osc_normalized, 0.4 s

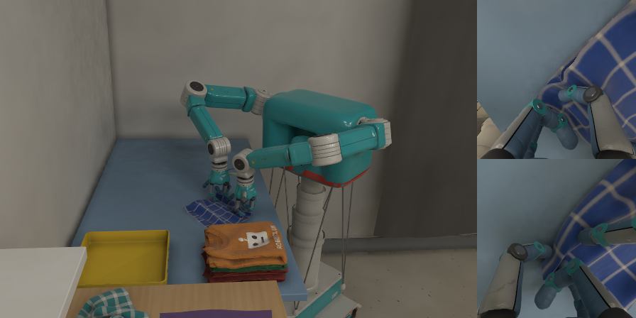R 419 -145 13, -4 1 -100, 100 -9 -4, 16, tips 0 -17 121, -17 0 79, 0 12 122, -98 0 106. L 425 1 11, -9 1 -100, 99 -9 -9, 17, tips 0 13 119, -17 0 79, 0 -18 123, -98 0 106. Base. Camera 1446 894 786, -68 -63 -38, -69 72 4

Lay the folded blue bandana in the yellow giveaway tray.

[0.000, 0.000, 0.000, 0.000, 0.000, 0.000, 0.73, 0.000, 0.000, 0.000, 0.000, 0.000, 0.000, 0.000, 0.000, 0.000, 0.000, 0.000, 0.000, 0.000, 0.000, 0.000, 0.000, 0.000, 0.000, 0.89, 0.000, 0.000, 0.000, 0.000, 0.000, 0.000, 0.000, 0.029, -0.001, 0.000, 0.000, 0.000, 0.000, 0.000, 0.000]
